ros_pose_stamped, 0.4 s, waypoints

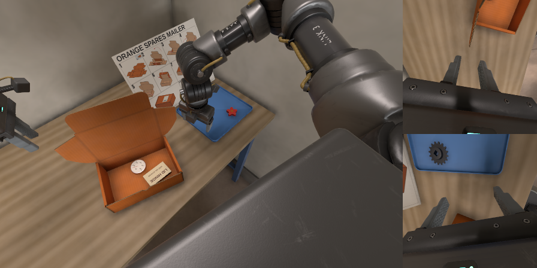R 505 -265 112, 17 -8 -98, -87 -47 -11, 89. L 568 183 273, -1 -9 -100, -100 9 0, 35. Base. Camera 111 -39 686, 49 -30 -82, -53 -85 0
right_pose: {position: {x: 0.5053, y: -0.2646, z: 0.1122}, orientation: {x: -0.853, y: 0.513, z: -0.096, w: 0.009}}
right_gripper: {position: 0.0889}
left_pose: {position: {x: 0.5677, y: 0.1831, z: 0.2731}, orientation: {x: 0.673, y: -0.738, z: 0.029, w: 0.033}}
left_gripper: {position: 0.0347}
base: {forward: 0.0000, left: 0.0000, turn_left: 0.000}

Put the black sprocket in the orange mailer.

right_pose: {position: {x: 0.5683, y: -0.2960, z: 0.1087}, orientation: {x: -0.771, y: 0.635, z: -0.043, w: 0.005}}
right_gripper: {position: 0.0890}
left_pose: {position: {x: 0.5678, y: 0.1836, z: 0.2730}, orientation: {x: 0.674, y: -0.737, z: 0.029, w: 0.033}}
